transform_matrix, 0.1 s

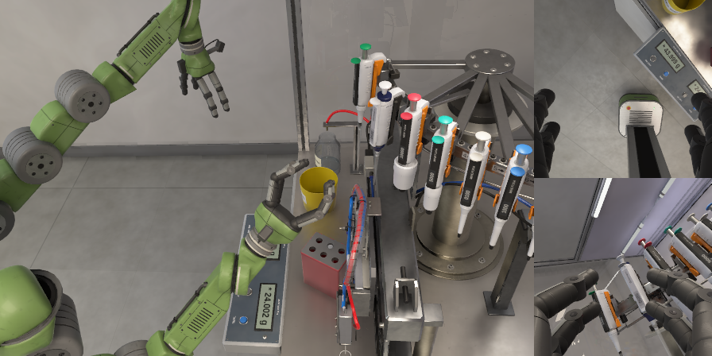R 610 -318 561, 76 -14 64, 21 -87 -44, 46, tips 18 -31 147, 18 31 146, -18 31 146, -18 -31 146. L 682 198 450, 0 0 -100, 0 -100 0, 126, tips 18 74 147, 18 -74 147, -18 -74 147, -18 74 147. Camera 178 -821 1211, 39 60 -69, 77 -63 -11
right matrix: -0.620 0.210 0.756 0.610 -0.468 -0.872 -0.142 -0.318 0.629 -0.442 0.640 0.561; gripper: 0.046; thumb: 0.018 -0.031 0.147; index: 0.018 0.031 0.146; middle: -0.018 0.031 0.146; ring: -0.018 -0.031 0.146
left matrix: 1.000 0.000 -0.002 0.682 0.000 -1.000 -0.001 0.198 -0.002 0.001 -1.000 0.450; gripper: 0.126; thumb: 0.018 0.074 0.147; index: 0.018 -0.074 0.147; middle: -0.018 -0.074 0.147; ring: -0.018 0.074 0.147

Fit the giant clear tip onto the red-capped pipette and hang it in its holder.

right matrix: -0.505 0.172 0.846 0.625 -0.327 -0.945 -0.003 -0.344 0.799 -0.278 0.534 0.581; index: 0.018 0.032 0.146
left matrix: 1.000 0.000 -0.001 0.682 0.000 -1.000 0.000 0.197 -0.001 0.000 -1.000 0.450
